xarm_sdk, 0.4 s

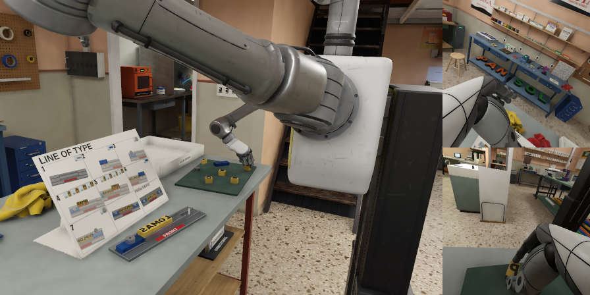R 397 -648 43, -19 -36 -91, -89 45 0, 13, tips 15 29 134, 17 70 135, 7 47 76, -11 44 68. L 583 98 588, 43 -70 -57, -80 -59 11, 104, tips 9 10 133, 25 -112 135, 6 -113 135, -11 -113 131. Base. Camera 59 791 542, 30 -91 -27, -94 -33 4
right.set_servo_cartesian([396.9, -647.8, 43.4, 179.9, -24.0, -117.0])
right.set_gripper_position(104)
right.move_thumb(15.1, 29.5, 133.9)
right.move_index(17.0, 69.6, 135.2)
right.move_middle(7.1, 47.0, 76.3)
right.move_ring(-10.8, 43.6, 67.8)
left.set_servo_cartesian([582.9, 98.4, 587.5, 169.1, -54.6, -44.8])
left.set_gripper_position(850)
left.move_thumb(8.8, 9.9, 133.1)
left.move_index(24.9, -112.5, 134.8)
left.move_middle(6.5, -112.5, 135.3)
left.move_ring(-11.4, -113.3, 131.3)
base.move(0.0, 0.0, 0.0)

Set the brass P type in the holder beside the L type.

right.set_servo_cartesian([404.0, -625.3, 86.3, 185.5, -20.9, -124.5])
right.set_gripper_position(0)
right.move_thumb(16.6, 47.8, 129.0)
right.move_index(19.3, 51.1, 129.8)
right.move_middle(7.1, 47.1, 71.3)
right.move_ring(-10.8, 44.7, 62.7)
left.set_servo_cartesian([582.4, 99.1, 587.7, 169.0, -54.7, -44.7])
